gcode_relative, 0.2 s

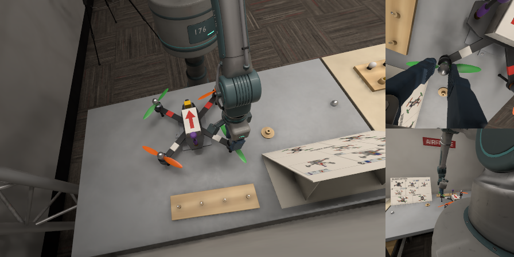R 651 -159 114, 1 0 -100, -97 23 -1, 31. Base. Camera 846 -328 684, -45 10 -89, 45 89 -12

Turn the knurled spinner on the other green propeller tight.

G91 G1 X0.4 Y-6.2 Z0.2 A0.0 B0.3 C25.7 S30.6
